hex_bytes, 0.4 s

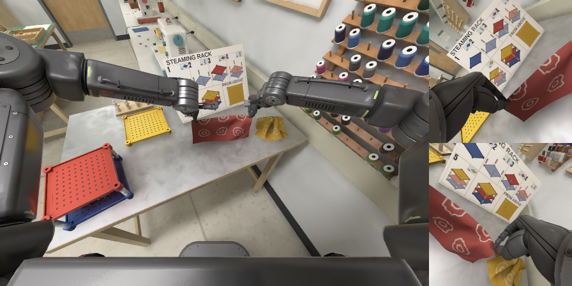R 147 411 465, 0 100 0, -14 0 99, 0, tips 13 34 103, 14 45 104, 6 38 53, -8 36 47, -18 35 43. L -76 411 433, 0 100 0, 15 0 -99, 0, tips 12 -34 105, 14 -45 106, 6 -37 53, -8 -36 47, -18 -35 42. Base. Head 0 52. Camera 565, 0 79 61, 100 0 0

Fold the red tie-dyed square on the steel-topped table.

87E7567F67FE803935FFF80080080080080080080080080080080080080080080078E7907F68197F3936FFF800800800800800800800800800800800800800800800800800800800800
